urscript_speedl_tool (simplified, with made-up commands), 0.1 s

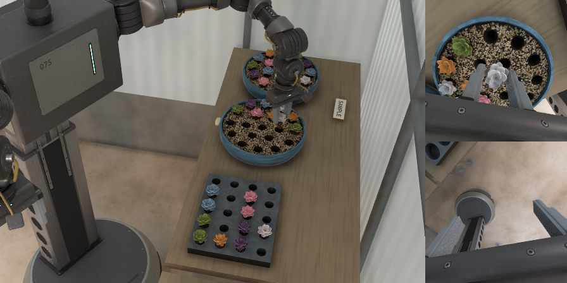R -352 804 588, 0 100 0, -64 0 -77, 110. L 246 1131 1322, 0 100 0, -84 0 -55, 34. Base. Camera 1289, 1 69 73, 100 -2 0

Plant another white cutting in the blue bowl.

right: speedl(in_tool([0.000, 0.000, 0.000, 0.00, 0.00, 0.00]), a=5)
right: rq_move(0)
left: speedl(in_tool([-0.064, -0.068, 0.009, 0.00, 0.00, 0.00]), a=5)
left: rq_move(179)
set_base([0.000, 0.000, 0.00])
